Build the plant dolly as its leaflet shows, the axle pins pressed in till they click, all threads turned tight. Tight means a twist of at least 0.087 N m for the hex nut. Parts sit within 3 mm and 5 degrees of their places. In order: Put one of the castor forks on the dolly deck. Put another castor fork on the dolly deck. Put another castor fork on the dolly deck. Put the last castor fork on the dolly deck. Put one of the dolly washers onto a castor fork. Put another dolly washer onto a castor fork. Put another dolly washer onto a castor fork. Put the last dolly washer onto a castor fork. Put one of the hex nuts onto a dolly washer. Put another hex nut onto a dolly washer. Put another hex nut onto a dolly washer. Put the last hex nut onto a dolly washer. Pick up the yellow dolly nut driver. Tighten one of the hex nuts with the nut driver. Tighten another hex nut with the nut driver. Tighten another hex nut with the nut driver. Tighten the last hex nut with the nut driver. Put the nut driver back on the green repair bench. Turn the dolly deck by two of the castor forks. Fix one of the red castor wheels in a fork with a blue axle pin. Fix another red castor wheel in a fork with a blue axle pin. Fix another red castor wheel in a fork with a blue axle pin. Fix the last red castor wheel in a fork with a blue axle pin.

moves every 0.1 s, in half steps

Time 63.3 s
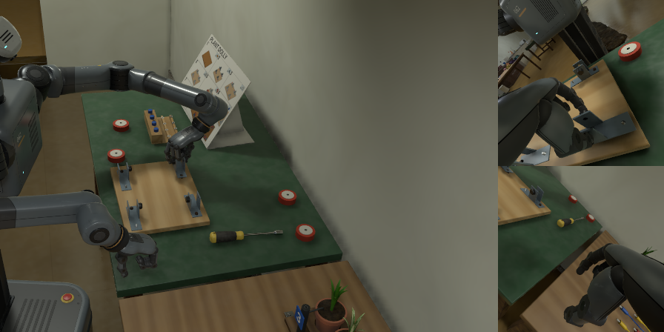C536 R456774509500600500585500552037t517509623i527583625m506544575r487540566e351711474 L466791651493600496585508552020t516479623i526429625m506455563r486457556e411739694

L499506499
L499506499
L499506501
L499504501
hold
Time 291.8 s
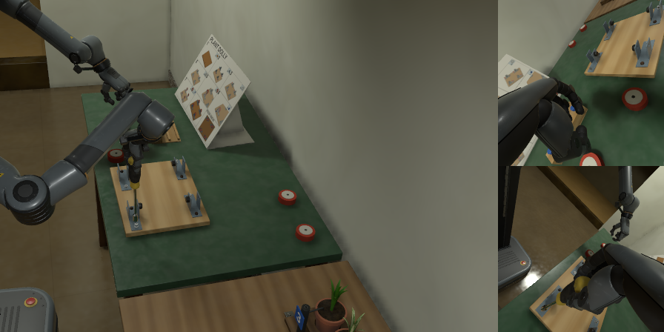C536 R443744577499600498446501584024t521527626i525567626m506567622r486543556e399717499 L406773701500600500405500530008t517471607i525436609m506456575r487460567e304683712

R499508501500500497500
R499510501
R499510501
R499508501501500499500
R499506501
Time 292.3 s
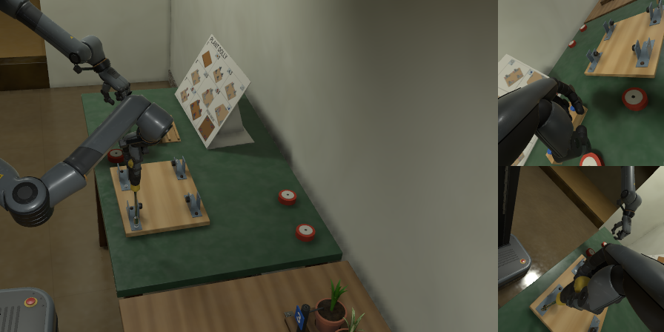C536 R442747577500600498446502584024t521527626i525567626m506567622r486543556e399719499 L406773701500600500405500530008t517471607i525436609m506456575r487460567e304683712

R500504500
R499506499
R499506499
R500504500
R500504500
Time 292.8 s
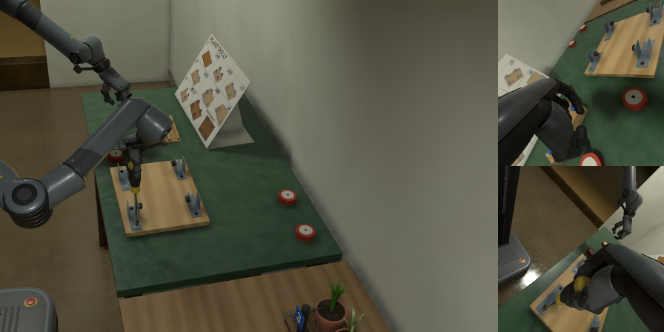C536 R442749577500600498446502584024t521527626i525567626m506567622r486543556e398719499 L406773701500600500405500530008t517471607i525436609m506456575r487460567e304683712

R500504500t503542482
R500504500
R500498500
hold
hold
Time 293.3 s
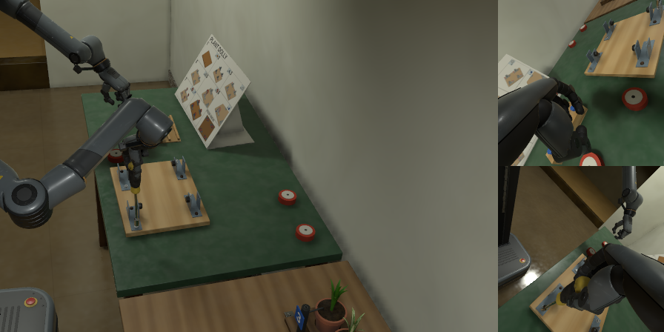C536 R442749577500600498446502584024t520527626i525566626m506567622r486543556e398719499 L406773701500600500405500530008t517471607i525436609m506456575r487460567e304683712

hold
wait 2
R500496500
R500494500
R497496503
R494502506
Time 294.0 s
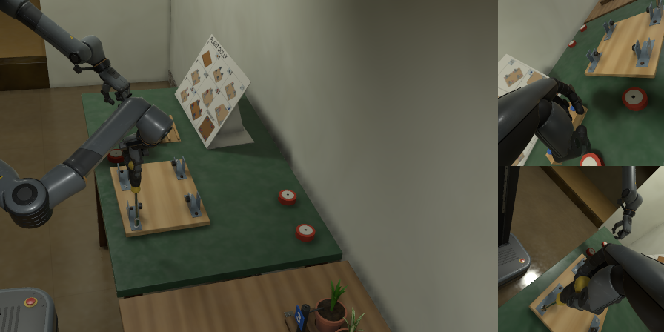C536 R442748578501600498446502584024t520527626i525566626m506567622r486543556e398719499 L406773701500600500405500530008t517471607i525436609m506456575r487460567e304683712

R494508506
R497514503500508500500
R500510500500550500500
R501510499500596500500
R500512497500614500500
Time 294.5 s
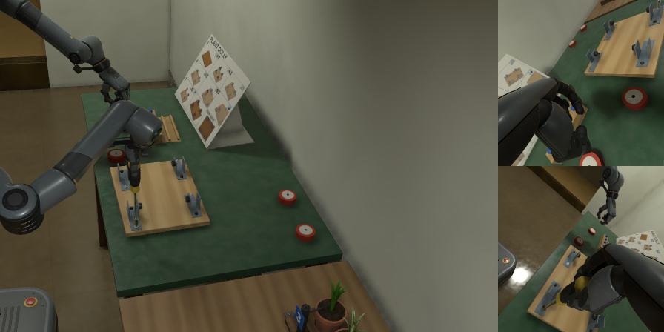C536 R442749579500600498468502595024t520527626i525566626m506567622r486543556e393720492 L406773701500600500405500530008t517471607i525436609m506456575r487460567e304683712

R499512499500616500500
R499512501500614500500e459520464
R500512503500614500500e475540491
R501512501500616500500
R503512500500620500500
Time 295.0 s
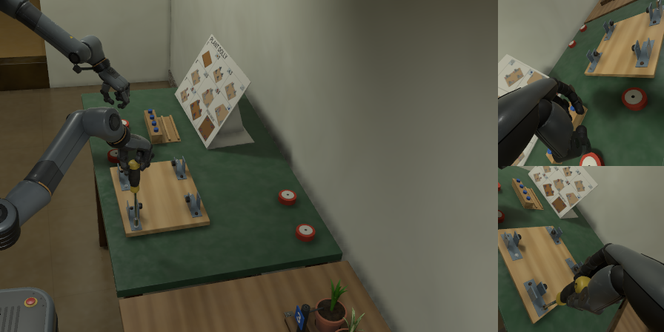C536 R441749579499600498568502574024t520527626i525566626m506567621r486543556e386725485 L405773701500600500405500530008t517471607i525436609m506456575r487460567e304683712

R501510501500622500500e535526553
R501506501500618500500e548520571
R501498501499582499500
R501492501499534499500
R500490497
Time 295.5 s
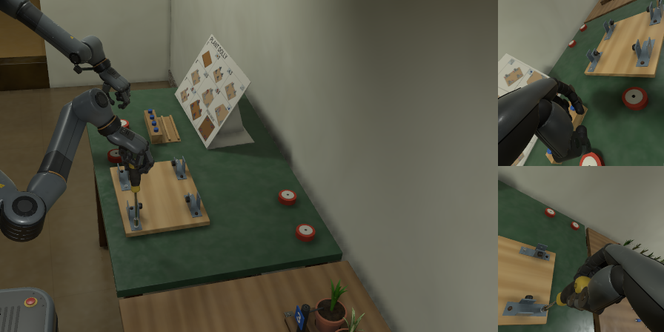C536 R442749580499600500600501491024t519527626i525566626m506567622r486543556e394729498 L406773701500600500405500530008t517471607i525436609m506456575r487460567e304683712

hold
hold
hold
hold
hold
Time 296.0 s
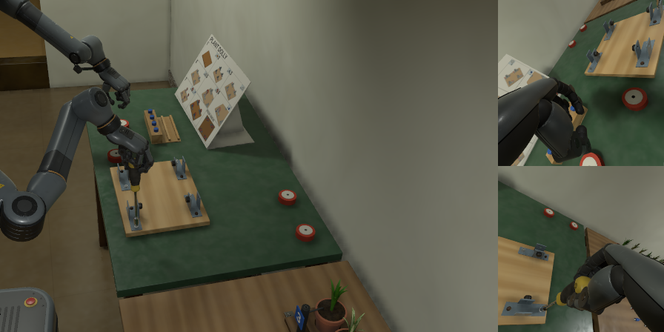C536 R442748579499600500600501491024t519527626i525566626m506567622r486543556e394729498 L406773701500600500405500530008t517471607i525436609m506456575r487460567e304683712

R499500501499452501500
R496500501499402501500
R496498496500382500500
R497498494501380501500
R499498496501380501500
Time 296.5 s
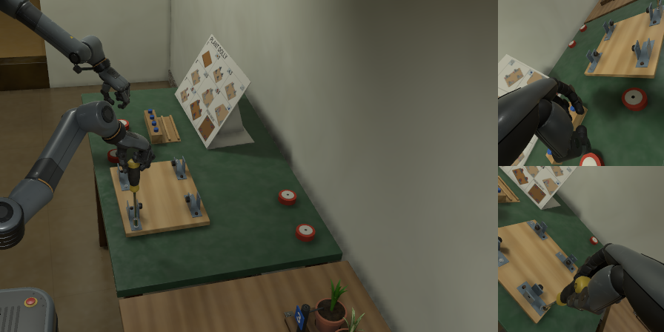C536 R441748579498600498583503556024t519527626i525566626m506567622r486543556e387723485 L406773700500600500405500530008t517471607i525436609m506456575r487460567e304683712

R500498497501384501500
R503496497503386500500
R503496497503384500500
R500498497501384501500
R501500499500384503500
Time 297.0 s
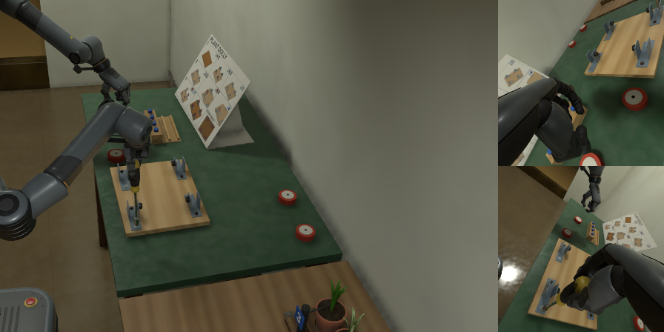C536 R442748578501600498480503598024t519527626i525566626m506567622r486543556e393720491 L406773700500600500405500530008t517471607i525436609m506456575r487460567e304683712

R501508501500418503500
R500514503501468501500
R497512500500534500500t506542482
R496510496499588501500
R496510496500612500500
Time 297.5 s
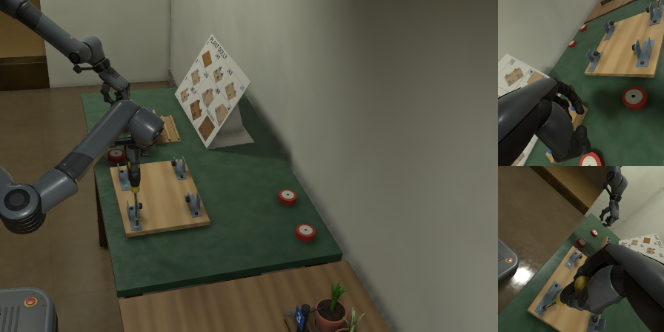C536 R442749579500600498475502597024t520527626i525566626m506567621r486543556e394721493 L405773701500600500405500530008t517471607i525436609m506456575r487460567e304683712

R497512500500616500500
R499512504500614500500e456518462
R500512506500614500500e470540487
R499512504500618500500
R500512503501620501500
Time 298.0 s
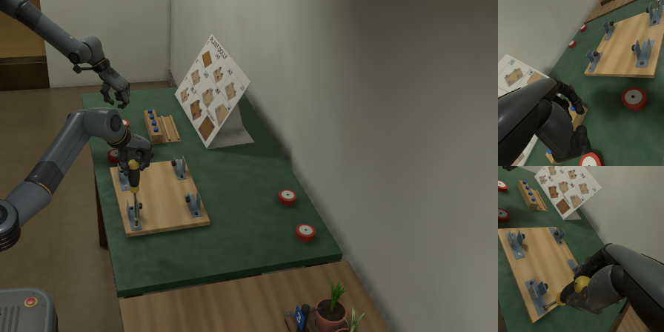C536 R441749579499600498572502569024t521526626i525566626m506567621r486543556e385726485 L405773701500600500405500530008t517471607i525436609m506456575r487460567e304683712

R503510503501622499500
R504506504500622500500e548522571
R503500503500590500500
R501492501499542499500
R499490499499480499500
